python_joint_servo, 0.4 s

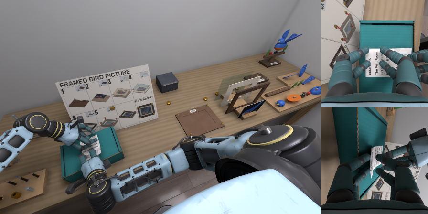R joints 29 9 -81 99 -29 -82 80, 457 60 100, 87 6 -50, 49 3 87, 10, tips 19 -16 130, 19 10 129, -19 10 129, -19 -18 132. L joints 64 24 -77 67 94 -66 27, 541 37 97, -4 -49 -87, -99 12 -1, 22, tips 19 19 131, 19 -19 131, -19 -17 131, -19 20 131. Torso joints 761. Base. Head -34 49. Camera 117 -44 658, 54 -37 -75, -56 -83 0
right.servo_j([0.513, 0.164, -1.413, 1.729, -0.500, -1.428, 1.403])
right.gripper.move(0.010)
right.move_thumb(0.019, -0.016, 0.130)
right.move_index(0.019, 0.010, 0.129)
right.move_middle(-0.019, 0.010, 0.129)
right.move_ring(-0.019, -0.018, 0.132)
left.servo_j([1.118, 0.426, -1.346, 1.167, 1.636, -1.151, 0.473])
left.gripper.move(0.022)
left.move_thumb(0.019, 0.019, 0.131)
left.move_index(0.019, -0.019, 0.131)
left.move_middle(-0.019, -0.017, 0.131)
left.move_ring(-0.019, 0.020, 0.131)
torso.move(0.761)
base.move(0.000, 0.000, 0.000)
head.move(-0.600, 0.851)

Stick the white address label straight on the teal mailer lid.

right.servo_j([0.484, 0.116, -1.445, 1.741, -0.538, -1.544, 1.429])
right.gripper.move(0.008)
right.move_thumb(0.019, -0.014, 0.130)
right.move_index(0.019, 0.012, 0.130)
right.move_middle(-0.019, 0.012, 0.130)
right.move_ring(-0.019, -0.013, 0.130)
left.servo_j([1.103, 0.420, -1.347, 1.148, 1.634, -1.135, 0.453])
left.move_thumb(0.019, 0.019, 0.130)
left.move_middle(-0.019, -0.020, 0.132)
left.move_ring(-0.019, 0.019, 0.133)
